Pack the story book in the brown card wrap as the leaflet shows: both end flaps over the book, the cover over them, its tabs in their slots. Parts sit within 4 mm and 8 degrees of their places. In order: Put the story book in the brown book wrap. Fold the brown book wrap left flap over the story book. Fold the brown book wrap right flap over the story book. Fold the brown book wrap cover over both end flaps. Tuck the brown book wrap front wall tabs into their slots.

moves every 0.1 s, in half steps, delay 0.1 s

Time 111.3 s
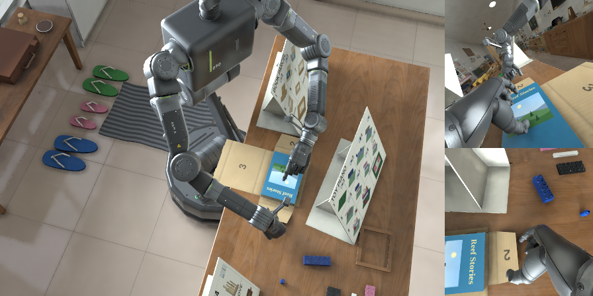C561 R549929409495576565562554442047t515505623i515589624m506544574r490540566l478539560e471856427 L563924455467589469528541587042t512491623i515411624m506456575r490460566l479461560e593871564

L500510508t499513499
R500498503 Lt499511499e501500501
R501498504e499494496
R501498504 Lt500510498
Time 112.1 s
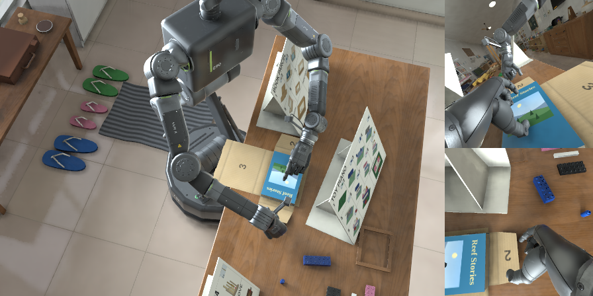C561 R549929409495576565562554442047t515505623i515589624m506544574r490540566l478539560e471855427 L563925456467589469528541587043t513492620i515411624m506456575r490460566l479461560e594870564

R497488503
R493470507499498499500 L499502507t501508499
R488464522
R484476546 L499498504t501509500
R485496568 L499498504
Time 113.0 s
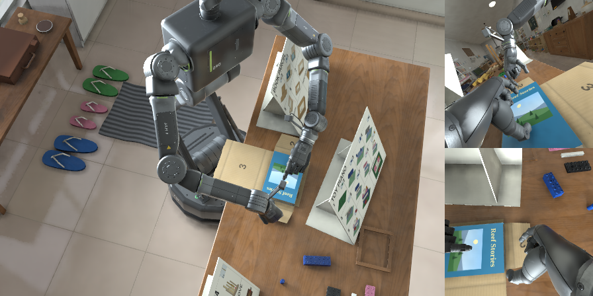C561 R546926424495576564563553442047t515505623i515589624m506544574r490540566l478539560e459856425 L563924456467589469528541587050t515499620i515411624m506456575r490460566l479461560e594870565

R507504541 L500494503
R507502530 L499492501t500499502
R507500521 L499492501t500494503
R504500516 Lt500493503
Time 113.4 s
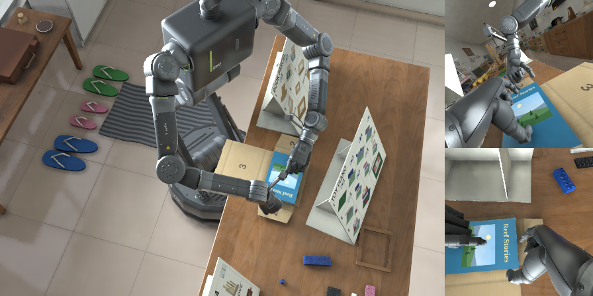C561 R547927432495576565563553443047t515505623i515589624m506544574r490540566l478539560e458859427 L563924456467589469528541587053t515502620i515411624m506456575r490460566l479461560e594869565

R501498510 L499496501t500495502
R499496493
R495492469 Lt499500501
R496488445 Lt500501500
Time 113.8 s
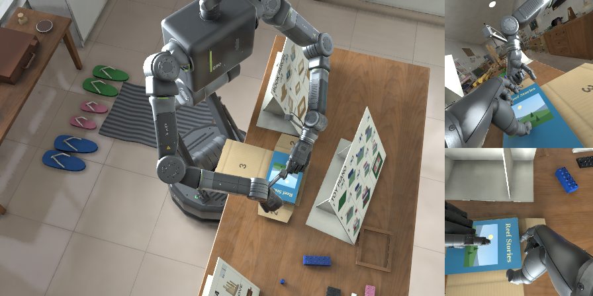C561 R547927434495576565563553442047t515505623i514590624m506544574r490540566l478539560e458859427 L563923456467589469528541587047t515495623i515411624m506456575r490460566l479461560e595869565

R497484433
R501484429
R504486429e531478489
R504494435
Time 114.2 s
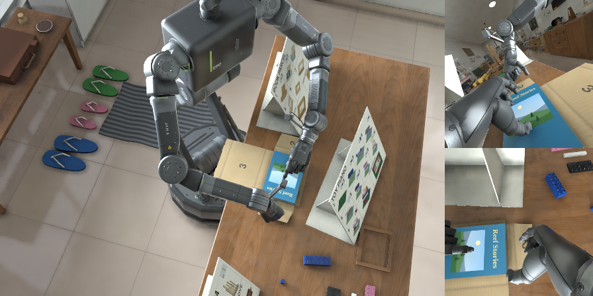C561 R547925423495576565563553443047t515505623i515589624m506544574r490540566l478539560e461857426 L563923456467589469528541587047t515496623i515411624m506456575r490460566l479461560e595869565

R504500441
R502512459
R502524479
R500528497
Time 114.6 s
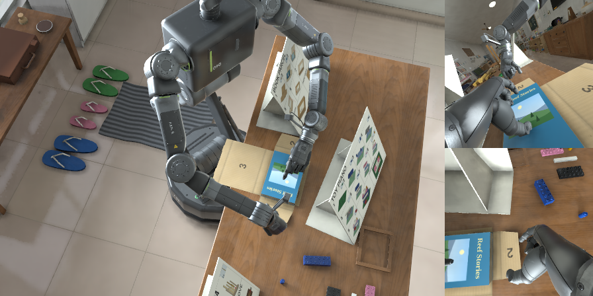C561 R549925410495576565563553443047t515505623i515589624m506544574r490540566l478539560e468854425 L563923456467589469528541587047t515496623i515411624m506456575r490460566l479461560e595869565

hold
hold
hold
hold
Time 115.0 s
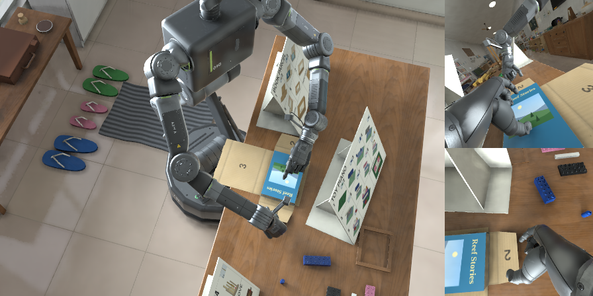C561 R549929410495576565563553443047t515505623i515589624m506544574r490540566l478539560e470855427 L563923456467589469528541587047t515496623i515411624m506456575r490460566l479461560e595869565

hold
hold
R497498500
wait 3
R499484501 L522496517
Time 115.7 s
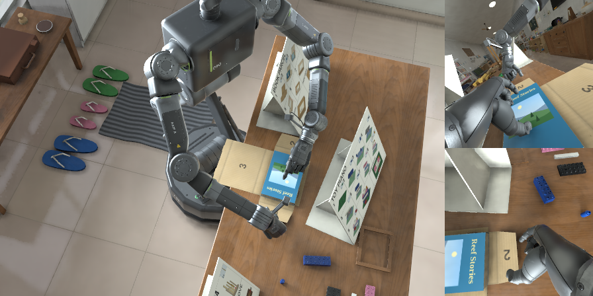C561 R549929409495576565563553443047t515505623i515589624m506544574r490540566l478539560e469855427 L563923456467589469528541587047t515496623i515411624m506456575r490460566l479461560e595869565

R497472506 L545494532
R494470517 L560494545
R493480532501500501500 L557496545
R490492544 L553500543
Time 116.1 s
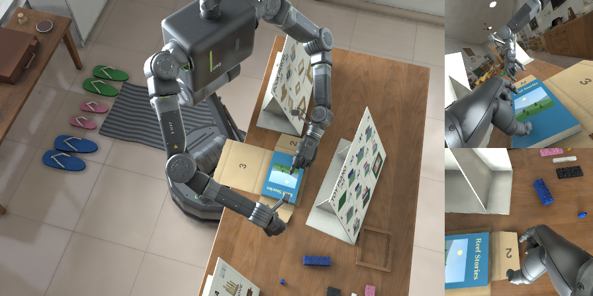C561 R548925411495576565563553443047t515505623i515589624m506544574r490540566l478539560e467854425 L571922462467589469528541587047t515496623i515411624m506456575r490460566l479461560e595868570

R490496549 L545506540
R490502549 L529516536501498501500
R494504548500500500500 L517526528
R499506545 L505532517
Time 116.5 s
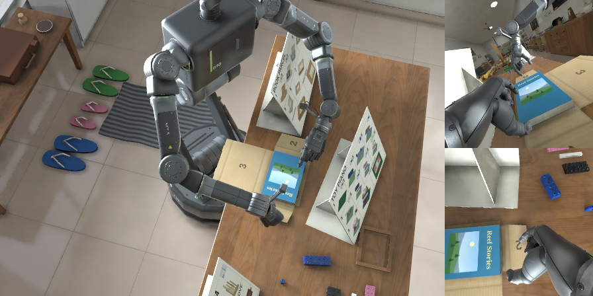C561 R546925420495576565562553443047t515505623i515589624m506544574r490540566l478539560e461856425 L579925470467589469527541587047t515496623i515411624m506456575r490460566l479461560e595867577

R502506545 L500532506
R504508544 L497526500e492510489
R504508544 L497522500
R504504535 L500514500t498500500
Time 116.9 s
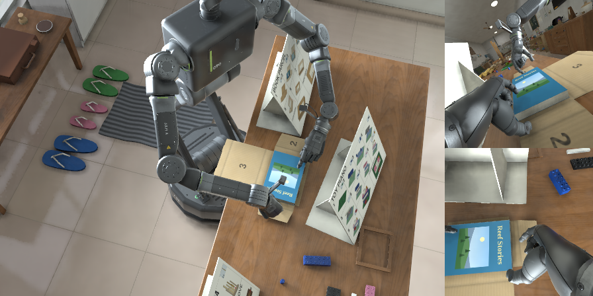C561 R547926429495576565562553443047t515505623i515589624m506544574r490540566l478539560e458857426 L579930471466589469527541587047t516496623i515411624m506456575r490460566l479461560e592870577

R505502526
R505500517e503498497
R507500516 Lt495502501
R507500513
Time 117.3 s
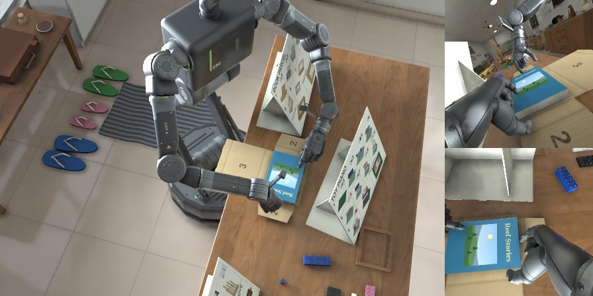C561 R547927434495576565562553443047t515505623i515589624m506544574r490540566l478539560e458859427 L580930471467589469527540588045t517494623i515411624m506456575r490460566l479461560e593869577

R505500514
Lt494503500
R501498501i501499500 Lt493503500
R497496477
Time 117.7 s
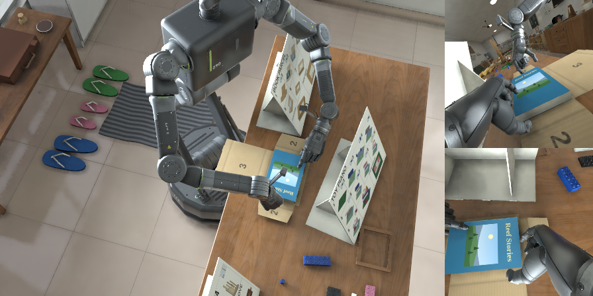C561 R548927436495576565562553442047t515505623i514590624m506544574r490540566l478539560e459858427 L579930471467589470527540588045t517494624i515411624m506456575r490460566l479461560e593869577

R495492452 Lt492504499
R494488431 Lt492504499
R497486425
R502486422 Lt492504499
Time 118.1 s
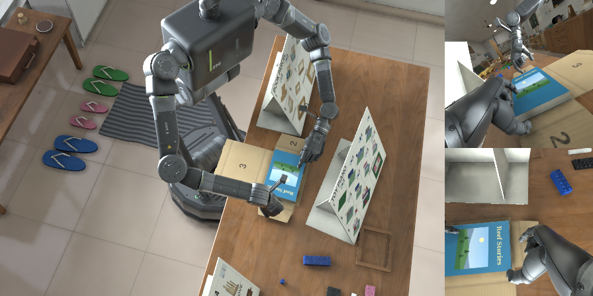C561 R547926427495576565562553443047t515505623i515589624m506544574r490540566l478539560e459857426 L579930471467589470527540588046t516495623i515411624m506456575r490460566l479461560e593869577

R505490425 Lt493505499
R505496431 Lt494505500
R505506442 Lt496505500
R503522463 Lt496504500
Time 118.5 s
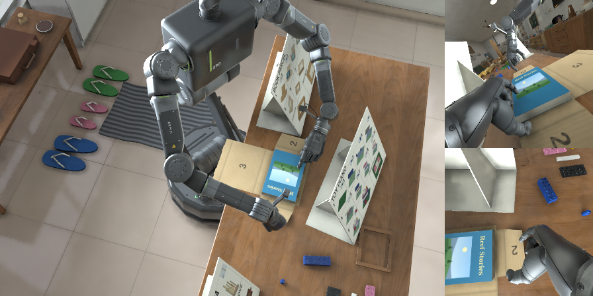C561 R549924413495576565562554443047t515505623i515589624m506544574r490540566l478539560e465855425 L579930471467589470527540588047t516495623i515411624m506456575r490460566l479461560e593869577

R503530486
R500526500 Lt496503500
L497512503
Lt495503500
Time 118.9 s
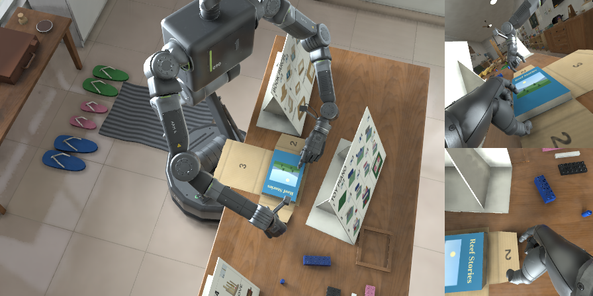C561 R549929410495576565562554443047t515505623i515589624m506544574r490540566l478539560e470855427 L580930471467589470527540588046t517495623i515411624m506456575r490460566l479461560e593869577

Lt495503500
Lt495503500
Lt495502500
hold
R501500499
hold
Lt496502500
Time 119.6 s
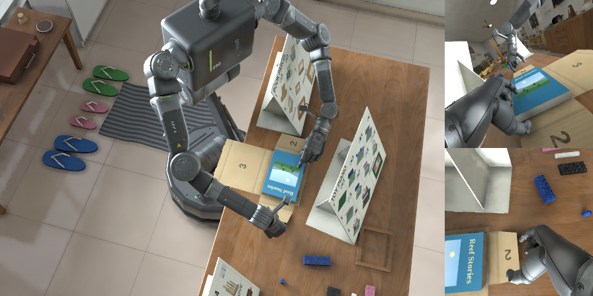C561 R549929410495576565562553443047t515505623i515589624m506544574r490540566l478539560e470856427 L580930472467589470527540588045t517494623i515411624m506456575r490460566l479461560e593869577

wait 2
R504498507
R510498516
R512496524
R511494528
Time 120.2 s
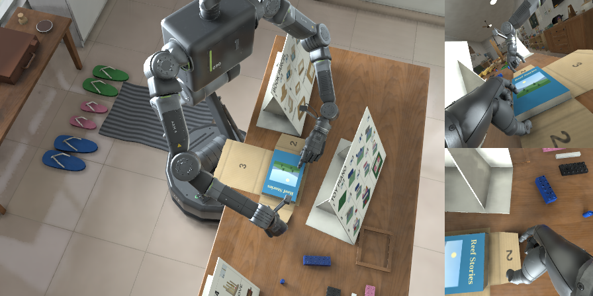C561 R550929411495576565562553443047t515505623i515589624m506544574r490540566l478539560e471856427 L580930471467589470527540588045t517494622i515411624m506456575r490460566l479461560e593869577

R511492531
R512496533
R512500533e494500500 Lt496501500
R512504533
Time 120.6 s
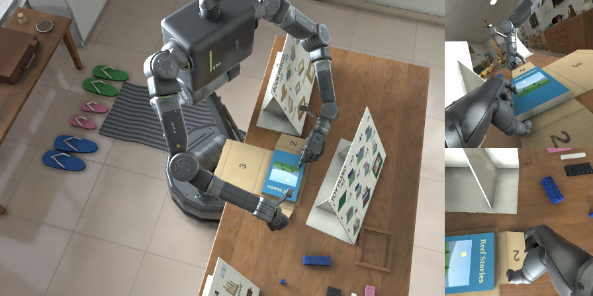C561 R552928417495576565562553443047t515505623i515589624m506544574r490540566l478539560e469857428 L580930472467589470527540588045t517494622i515411624m506456575r490460566l479461560e593869577

R511502531
R512500533 Lt496501501
R511496534
R510490533
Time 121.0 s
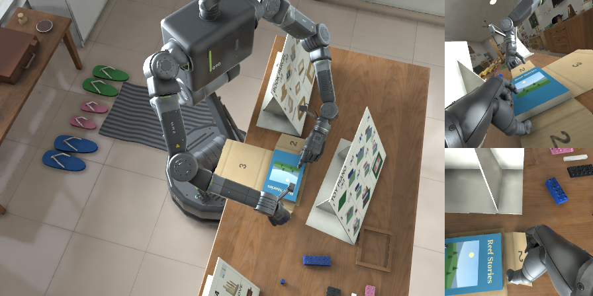C561 R554927421496577564562552442047t515505623i515589624m506543572r490540566l478539560e468856427 L579930471467589470527540588045t517494622i515411624m506456575r490460566l479461560e593869577

R508474526m500501503
R504462521501500499500m500500501
R501456527 Lt495502500
R498454530
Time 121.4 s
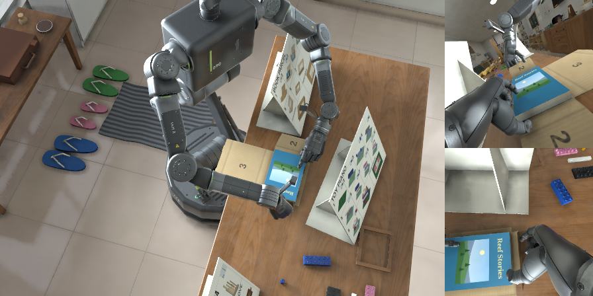C561 R555923427495576565562553442048t515505623i514591624m506544575r490540566l478539560e467856426 L580930472467589470527540588045t517493623i515411624m506456575r490460566l479461560e593869577

R500462537i501497501
R501476541 Lt495503500
R502494545i501497501
R501508544
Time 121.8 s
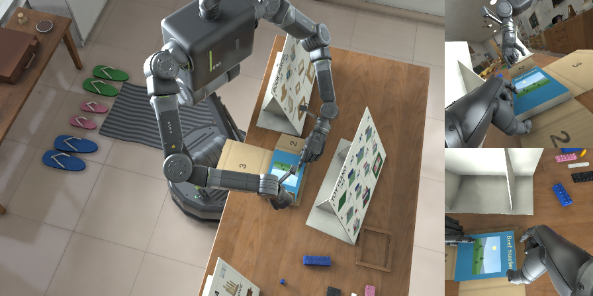C561 R555916433496576565562552442047t515505623i515590624m506544575r490540566l478539560e464855425 L580930472467589470527540588045t517493623i515411624m506456575r490460566l479461560e593869577

R498520538
R494524531i500499500 Lt495504500
R491526523
R490524513i500500499e494504503
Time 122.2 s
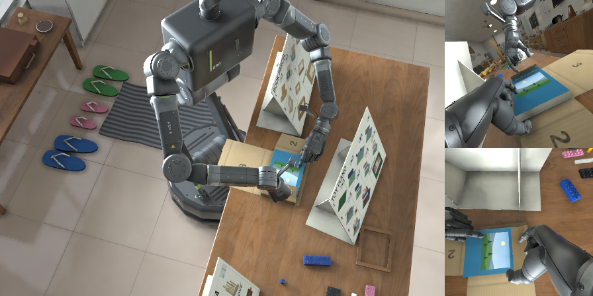C561 R555918440496576565562553442046t515505623i516588625m506544575r490540566l478539560e463857426 L580930472467589470527540588045t517494623i515411624m506456575r490460566l479461560e593869577

R491524506 Lt496504500
R496522501i499501499 L497508500
R497516500i499502500 L499492501
Ri499503500 L501476507
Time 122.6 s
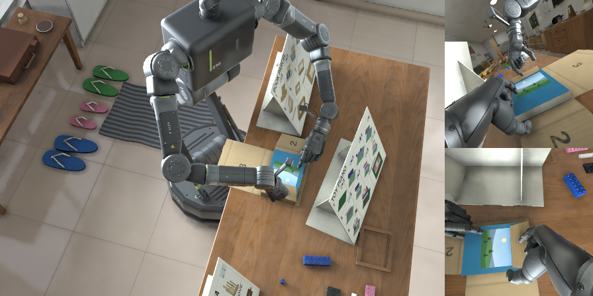C561 R553923443496576565562553442046t515505623i516587624m506544575r490540566l478539560e462858427 L579930471467589470527540588045t517494623i515411624m506456575r490460566l479461560e593869577

Ri499505500 L511468526
Ri498507500 L516472548t501499501
Ri498508500 L523484567
Ri498509500 L525492568t502498500
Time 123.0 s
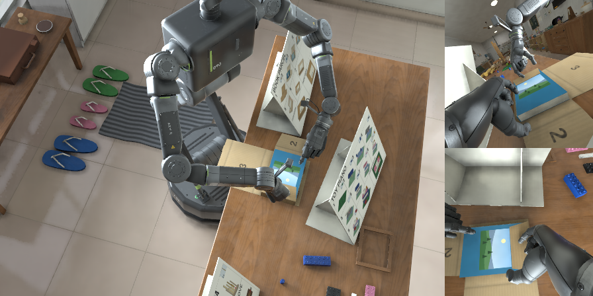C561 R554923442496576565563552442044t515504623i516584624m506544575r490540566l478539560e462858427 L581927474467589469527540587049t513497623i515411624m506456575r490460566l479461560e595867582

Ri498510500 L523500564
Ri498510500 L518508553
Ri498511499 L511522534e496496518
Ri498512499 L503530514
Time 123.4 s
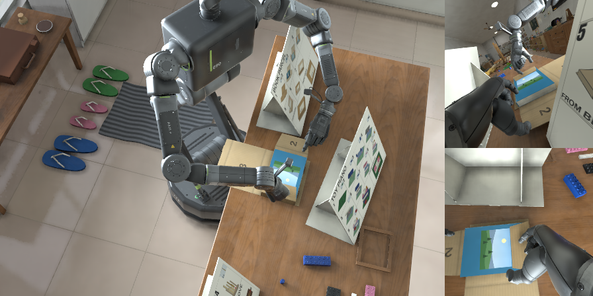C561 R554923443496576564563552442045t515504623i515585624m506544575r490540566l478539560e462858427 L585926489467589468527541587047t515495623i515411624m506456575r490460566l479461560e594863592

L499522501
Ri498513499
hold
Ri498514499
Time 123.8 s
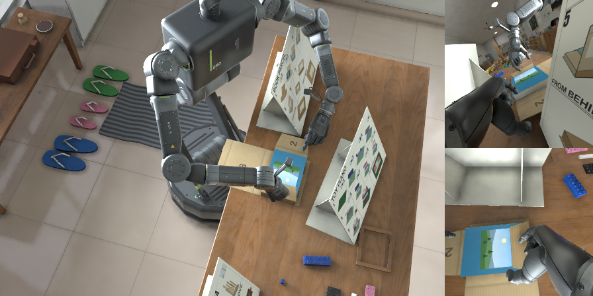C561 R554923443496576564563552442045t515505623i515586624m506544575r490540566l478539560e462858427 L585930491467589469527541587047t515495623i515411624m506456575r490460566l479461560e593864592

Ri498515498
hold
Ri498516498
L501500496
Ri498517498
hold
Ri498518497
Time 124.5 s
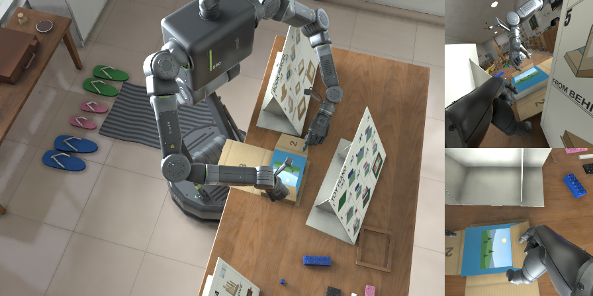C561 R553923443496576564563552442046t515505623i515587624m506544575r490540566l478539560e462858427 L586930491467589469527541587047t515495623i515411624m506456575r490460566l479461560e593865592

hold
Ri498518497
Ri498519497 L499500496
L496502490
L493500484
Ri498520496 L490494482
L492488480t498500500
